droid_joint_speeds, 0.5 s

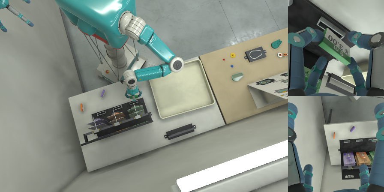R joints 145 40 -85 65 141 -115 -25, 333 -68 620, 0 0 -100, 0 100 0, 126, tips 0 -73 123, 72 0 123, 0 72 123, -72 0 123. L joints -7 61 -8 138 36 -97 79, 308 431 85, 30 26 -92, -71 -59 -39, 49, tips 0 31 123, 33 0 123, 0 -31 123, -33 0 123. Torso joints 460. Base. Camera 413 576 1201, -13 -8 -99, -53 85 0

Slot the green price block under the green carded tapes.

[0.00, 0.00, 0.00, 0.00, 0.00, 0.00, 0.00, 0.00, 0.000, 0.000, 0.000, 0.000, 0.000, 0.000, 0.000, 0.000, 0.000, 0.000, 0.000, 0.000, 0.19, -0.16, -0.17, -0.06, -0.25, -0.22, 0.28, 0.61, 0.000, 0.000, 0.000, -0.002, 0.000, -0.002, 0.000, 0.000, 0.000, 0.002, 0.000, -0.002, 0.000, 0.000, 0.000, 0.000]
